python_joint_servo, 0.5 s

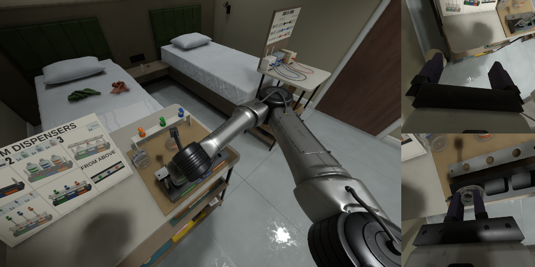R joints 90 52 -93 137 -124 93 98, 441 -210 171, 51 -12 -85, -22 -97 0, 22. L joints -6 64 51 135 -77 88 4, 335 398 327, 61 -48 -63, -57 -82 7, 94. Torso joints 334. Base. Head -49 47. Camera 212 -60 622, 44 -51 -74, -76 -65 0
right.servo_j([1.565, 0.912, -1.615, 2.400, -2.159, 1.619, 1.711])
right.gripper.move(0.022)
left.servo_j([-0.107, 1.112, 0.894, 2.359, -1.348, 1.540, 0.077])
left.gripper.move(0.094)
torso.move(0.334)
base.move(0.000, 0.000, 0.000)
head.move(-0.857, 0.826)

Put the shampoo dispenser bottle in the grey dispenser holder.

right.servo_j([1.506, 0.910, -1.646, 2.391, -2.241, 1.595, 1.722])
right.gripper.move(0.000)
